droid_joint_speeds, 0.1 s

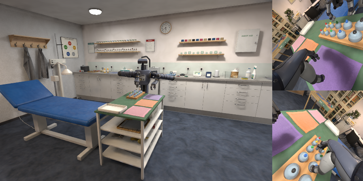R joints 100 20 -88 113 64 -92 90, 485 12 154, 0 -1 -100, 100 5 0, 57, tips 15 11 124, 24 83 125, 6 83 125, -10 40 66, -21 39 60. L joints 73 73 -63 120 83 -65 14, 486 262 125, 0 0 -100, -84 55 0, 56, tips 15 -11 125, 24 -82 126, 6 -83 125, -10 -40 66, -22 -39 59. Torso joints 543. Base. Camera 2617 545 625, -94 -25 -24, -25 97 -1

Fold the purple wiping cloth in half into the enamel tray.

[-0.11, -0.44, -0.15, -0.36, -0.18, 0.04, 0.20, 0.41, 0.000, 0.000, 0.000, 0.000, 0.000, 0.000, 0.000, 0.000, 0.000, 0.000, 0.000, 0.000, 0.000, 0.000, 0.000, -0.11, 0.07, -0.05, -0.22, -0.08, 0.15, -0.04, 0.41, 0.000, 0.000, 0.000, 0.000, 0.000, 0.000, 0.000, 0.000, 0.000, 0.000, 0.000, 0.000, 0.000, 0.000, 0.000, 0.002, 0.000, 0.000, 0.00]
